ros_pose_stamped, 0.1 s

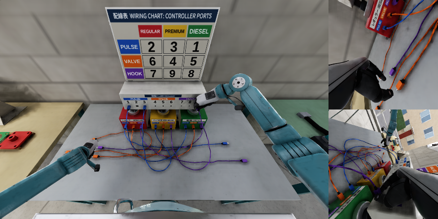R 542 -186 244, 41 5 -91, -11 99 1, 1, tips 19 36 124, 17 59 125, 7 45 63. L 368 401 62, 1 42 -91, -100 2 0, 16, tips 16 -25 125, 15 -69 125, 6 -43 74. Base. Head 0 46. Camera 117 0 663, 70 0 -72, 0 -100 0
right_pose: {position: {x: 0.5422, y: -0.1859, z: 0.2440}, orientation: {x: -0.055, y: 0.976, z: 0.015, w: 0.210}}
right_gripper: {position: 0.0013}
right_thumb: {thumb_x: 0.0190, thumb_y: 0.0357, thumb_z: 0.1240}
right_index: {index_x: 0.0169, index_y: 0.0589, index_z: 0.1251}
right_middle: {middle_x: 0.0068, middle_y: 0.0450, middle_z: 0.0630}
left_pose: {position: {x: 0.3684, y: 0.4010, z: 0.0618}, orientation: {x: -0.683, y: 0.698, z: 0.151, w: 0.155}}
left_gripper: {position: 0.0159}
left_thumb: {thumb_x: 0.0155, thumb_y: -0.0251, thumb_z: 0.1246}
left_index: {index_x: 0.0153, index_y: -0.0688, index_z: 0.1254}
left_middle: {middle_x: 0.0064, middle_y: -0.0432, middle_z: 0.0742}
base: {forward: 0.0000, left: 0.0000, turn_left: 0.000}
head: {pan: 0.000, tilt: 0.803}

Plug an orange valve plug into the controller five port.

right_pose: {position: {x: 0.5504, y: -0.1876, z: 0.2434}, orientation: {x: -0.079, y: 0.973, z: 0.020, w: 0.214}}
right_gripper: {position: 0.0005}
right_thumb: {thumb_x: 0.0199, thumb_y: 0.0626, thumb_z: 0.1120}
right_index: {index_x: 0.0208, index_y: 0.0316, index_z: 0.1119}
right_middle: {middle_x: 0.0068, middle_y: 0.0451, middle_z: 0.0630}
left_pose: {position: {x: 0.3694, y: 0.4009, z: 0.0614}, orientation: {x: -0.683, y: 0.698, z: 0.151, w: 0.154}}
left_gripper: {position: 0.0157}
left_thumb: {thumb_x: 0.0160, thumb_y: -0.0261, thumb_z: 0.1247}
left_index: {index_x: 0.0152, index_y: -0.0680, index_z: 0.1254}
left_middle: {middle_x: 0.0063, middle_y: -0.0433, middle_z: 0.0744}
base: {forward: 0.0001, left: -0.0001, turn_left: 0.000}
